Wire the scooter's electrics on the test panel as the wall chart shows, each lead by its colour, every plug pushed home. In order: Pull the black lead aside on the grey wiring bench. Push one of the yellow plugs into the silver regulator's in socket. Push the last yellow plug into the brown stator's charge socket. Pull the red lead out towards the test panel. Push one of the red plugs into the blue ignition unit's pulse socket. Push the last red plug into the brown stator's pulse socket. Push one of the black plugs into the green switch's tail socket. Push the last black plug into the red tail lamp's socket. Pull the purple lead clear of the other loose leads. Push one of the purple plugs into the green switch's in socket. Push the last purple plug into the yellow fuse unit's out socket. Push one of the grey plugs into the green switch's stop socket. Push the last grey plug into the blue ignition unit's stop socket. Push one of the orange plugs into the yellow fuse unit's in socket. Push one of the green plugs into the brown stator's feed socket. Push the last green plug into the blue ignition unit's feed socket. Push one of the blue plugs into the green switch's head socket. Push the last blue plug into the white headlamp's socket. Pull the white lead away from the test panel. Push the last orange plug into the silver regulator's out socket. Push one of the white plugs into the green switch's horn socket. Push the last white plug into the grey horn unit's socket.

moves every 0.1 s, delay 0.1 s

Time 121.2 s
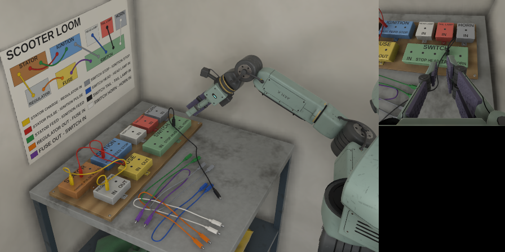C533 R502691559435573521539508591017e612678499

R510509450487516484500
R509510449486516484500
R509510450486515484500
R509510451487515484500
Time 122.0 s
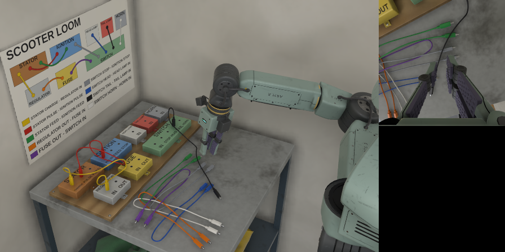C533 R512698516485598509581507558017e610655496

R508520461491510490500
R506523470494506493500
R503523482
R501519493499501499500
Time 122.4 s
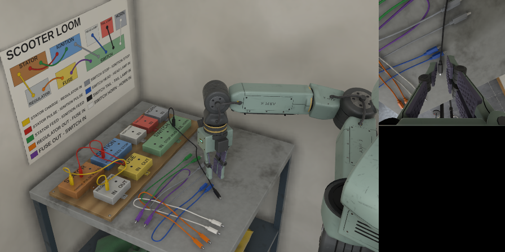C533 R516706499501600498590500544017e606653497

R500511498
R500504499499500500500
hold
hold
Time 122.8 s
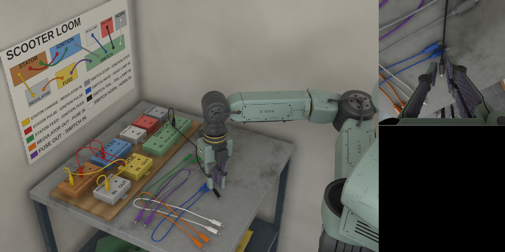C533 R517711497502600497590500543017e606655498

R499505501500499500500
R499510501
R500511501
R500510500
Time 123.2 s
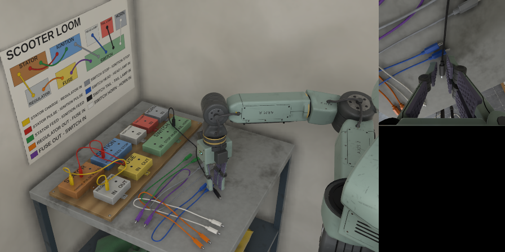C533 R516714497502600497590500544017e606656498

R500508500
R500506500
hold
hold
